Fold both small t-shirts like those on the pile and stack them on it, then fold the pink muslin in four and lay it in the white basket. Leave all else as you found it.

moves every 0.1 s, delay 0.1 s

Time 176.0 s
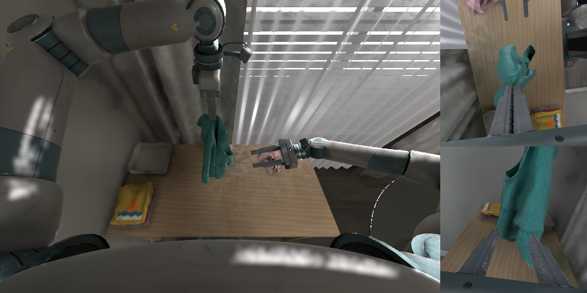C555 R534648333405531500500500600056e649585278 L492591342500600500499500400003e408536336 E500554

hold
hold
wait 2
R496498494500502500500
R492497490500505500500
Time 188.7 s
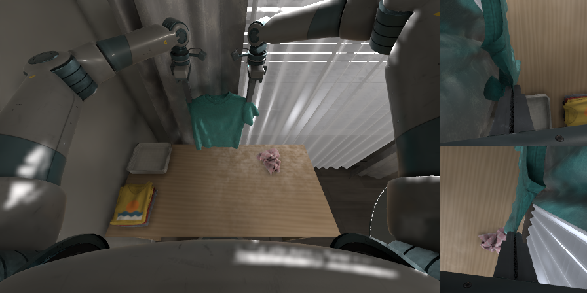C555 R533615396501600499500501600002e584522332 L462615396500600499501499400003e402552335 E500554

hold
hold
hold
hold
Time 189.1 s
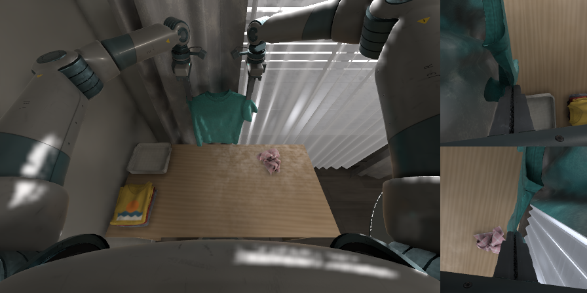C555 R533616400501600500500500600002e582524333 L462616400500600500500500400003e405552335 E500554

hold
hold
hold
R501499498
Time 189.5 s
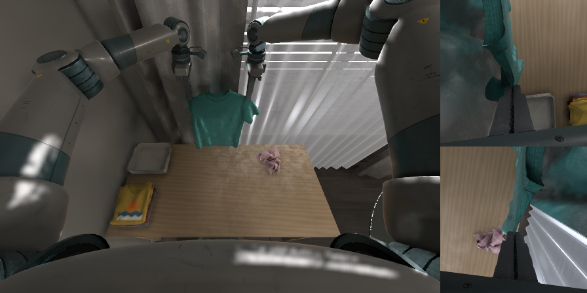C555 R533616400501600500500500600002e582524333 L462616400500600500500500400003e405552336 E500554

hold
hold
hold
hold
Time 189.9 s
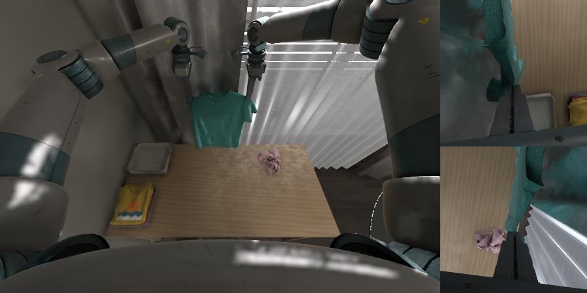C555 R533616400501600500500500600002e582524333 L462616400500600500500500400003e405552336 E500554

hold
hold
hold
hold
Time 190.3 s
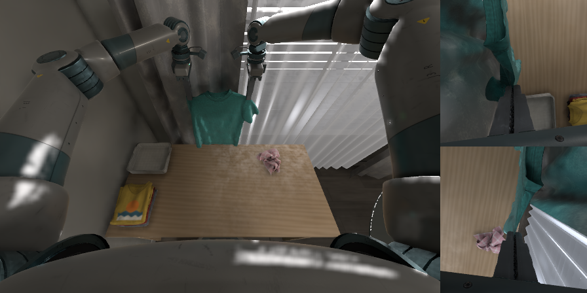C555 R533616400501600500500500600002e582524333 L462616400500600500500500400003e405552336 E500554

hold
hold
hold
hold
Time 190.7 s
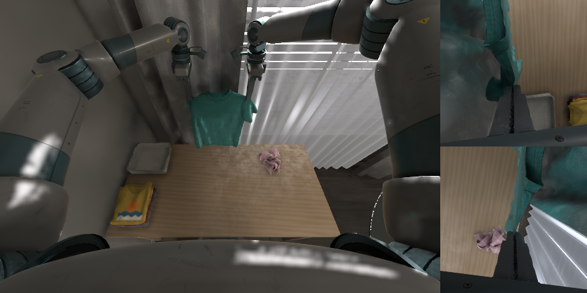C555 R533616400501600500500500600002e582524333 L462616400500600500500500400003e405552336 E500554

hold
hold
hold
hold
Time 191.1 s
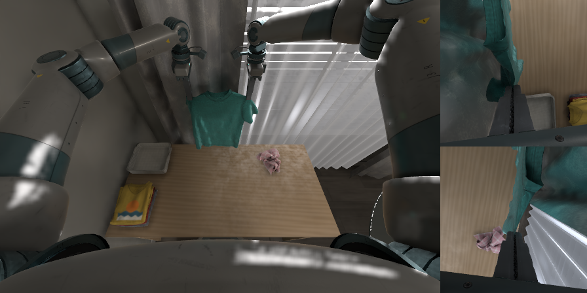C555 R533616400501600500500500600002e582524333 L462616400500600500500500400003e405552336 E500554

hold
hold
hold
hold
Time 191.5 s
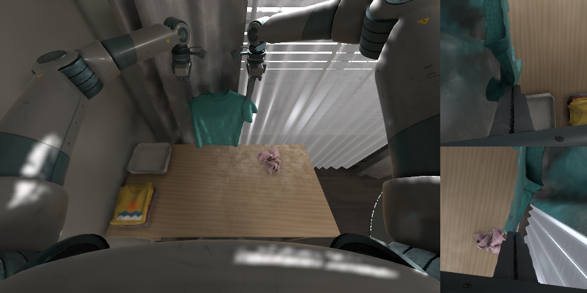C555 R533616400501600500500500600002e582524333 L462616400500600500500500400003e405552336 E500554

hold
R500506498 L499506498
R500514498 L499515498
R500526497 L499526497500501501500
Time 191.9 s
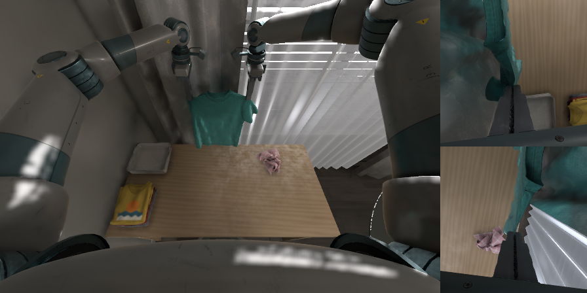C555 R533617400501600500500500600002e582524333 L462617400500600500500500400003e405552336 E500554

R500533496e496521506 L500534496
R500537491e500523505 L500537491
R500536484501499501500e509525503 L500536484501500500500
R500532476e515521500 L500531476502500500500
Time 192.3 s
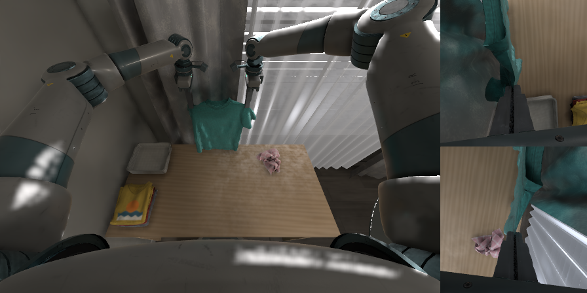C555 R533629398501600500500500600002e582530334 L462629398499600500500500400003e405558335 E500554

R501528470502500501500 L500528470
R500524467502500500500 L501525466502500500500
R501524465 L500524466
R501524465501500500500e516514497 L500524465
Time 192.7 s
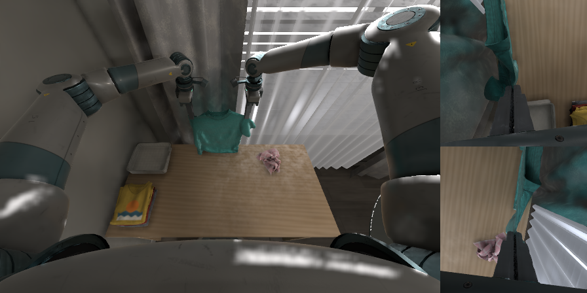C555 R533640388500600503500497600002e590534334 L462640387499600503500503400003e396565332 E500554

R501524466501500500500e517518497 L500524466501500499500
R500524466e513516498 L500524466
R501524466501500500500 L500525466501500500500
R500525466501500500500 L500525466501500500500
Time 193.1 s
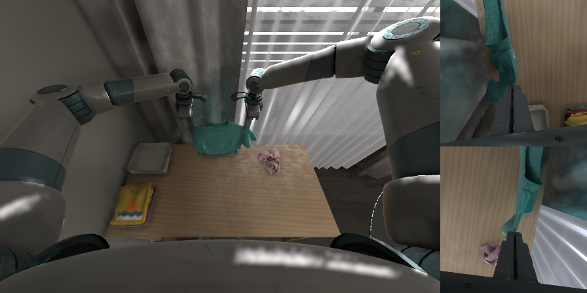C555 R533649376500600504500496600002e595539332 L462649376500600504500504400003e390571328 E500554

R501526466e512524498 L500526466
R501526467501500500500e511525498 L500526467501500500500
R501527467501500500500e510524498 L500527468501500500500
R501527468502499500500 L501527468
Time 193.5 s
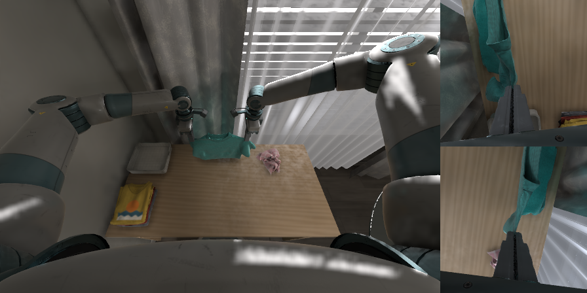C555 R533657366500600505500495600002e598543332 L462657366500600505500505400003e387575325 E500554

R501527468 L500526468501500500500
R500526468e508528497 L500526467502500500500e497513494
R500526467501500500500e510533496 L500526467e495515492
R500527467502500500500e508531496 L500526467e496518491
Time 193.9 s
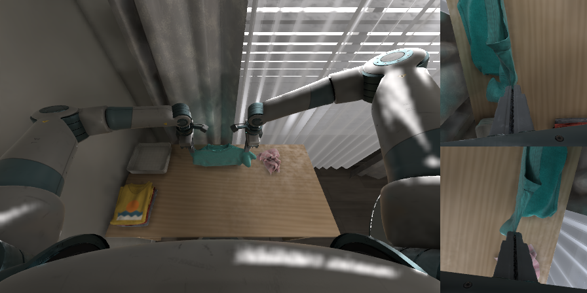C555 R533667356500600507499493600002e601550331 L462667355500600507500507400003e384581322 E500554

R501527468 L500527467501501500500
R501527468502500500500 L500527468
R501526468 L500527468502500500500
R500527467501500500500 L500527468
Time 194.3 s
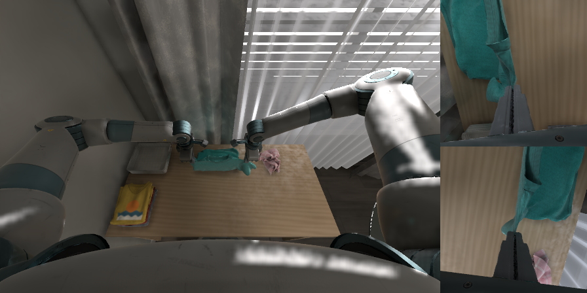C555 R533677345500600509499491600002e603560330 L462677344500600509499509400003e382587319 E500554

R500527468501500500500 L500527468502500500500
R501528468502500500500 L500527469
R501528469e507539489 L500527469
R501528469e507541487 L500528469501500500500
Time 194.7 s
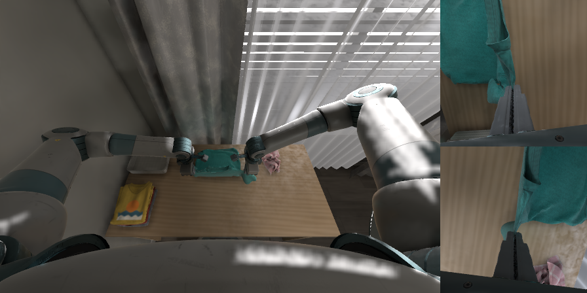C555 R533686334500599510500490599002e603570329 L462686334500599510500510401003e381595315 E500554

R501528469501500500500e505538487 L500528469502500500500
R501528470502500500500e500533489 L501528469
R501529470502500500500e498531490 L500529470502500500500
R500529470502500500500e497531490 L500529469
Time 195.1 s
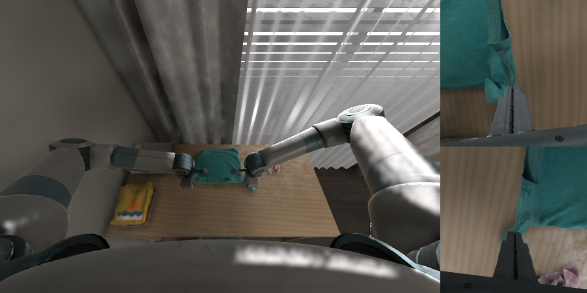C555 R533697324500599512500488599002e605584324 L462697323500599512500512401003e381603310 E500554

R500529470502500500500e497531489 L500529470502500500500
R501528470502500500500 L500529470
R501529470e501535481 L500529470
R501529470502500500500e505539475 L500529470502500501500
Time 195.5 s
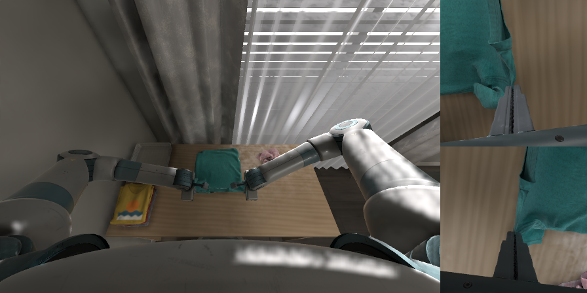C555 R533707314500599514500486599002e604595320 L462707313500599514500514401003e382611305 E500554

R501529470e504538475 L500528469
R501528469502500500500e501534478 L500528469502500500500
R501527470502500500500e498529482 L500527470502500500500
R500523474502500500500e497523485 L500523475
